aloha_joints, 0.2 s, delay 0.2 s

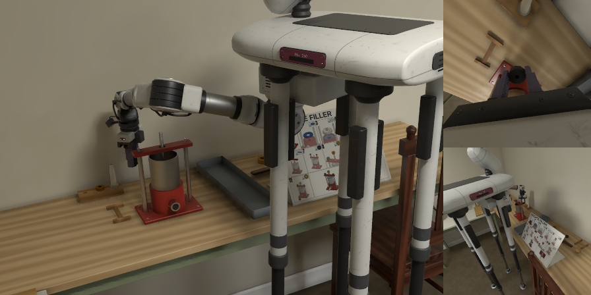R joints -72 110 107 95 71 72 -49, 720 245 157, 0 0 -100, 53 -85 0, 33. Torso joints 664. Base. Camera -789 1124 894, 70 -60 -38, -66 -75 -5
[-1.255, 1.922, 1.868, 1.659, 1.234, 1.258, -0.856, 0.30, 0.664, 0.000, 0.000, 0.000]

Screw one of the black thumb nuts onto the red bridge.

[-1.365, 1.911, 1.642, 1.698, 1.247, 1.464, -1.431, 0.20, 0.664, 0.000, 0.000, 0.000]
